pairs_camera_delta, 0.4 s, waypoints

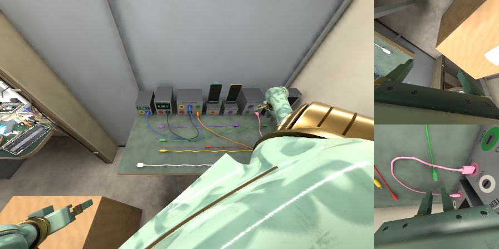R 515 -41 770, 38 49 78, -26 -76 60, 22. L -398 301 422, -19 29 94, -88 38 -29, 110. Base. Head -40 51. Camera 661, 0 -63 -78

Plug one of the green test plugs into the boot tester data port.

R: position x=+4 y=+45 z=+59 rotation rx=+0.4 ry=+3.4 rz=+4.0 | L: position x=+0 y=+0 z=+0 | base forward=+0 left=+0 turn_left=+0.0
